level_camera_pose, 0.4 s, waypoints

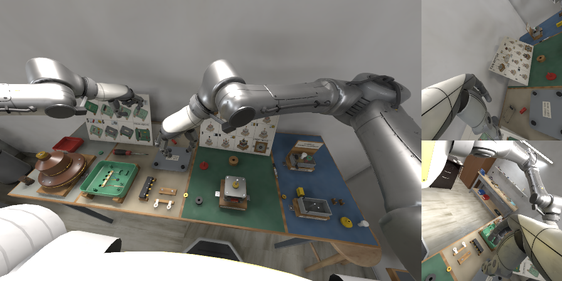R -94 343 260, -10 99 5, -97 -8 -24, 46, tips 13 19 134, 25 82 135, 7 82 135, -11 44 71. L -314 351 458, -4 96 27, -78 14 -61, 21, tips 16 -25 122, 17 -77 124, 7 -47 80, -11 -44 71. Base. Head 7 49. Camera 681, 0 75 66, 100 0 0
R476586315490599505403492476046t500500500i500500500m500500500r500500500 L422588365496596527422514439021t500500500i500500500m500500500r500500500 B500500500 E500500

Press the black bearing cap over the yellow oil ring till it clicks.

R487587309497600499408497462046 Lm500500499
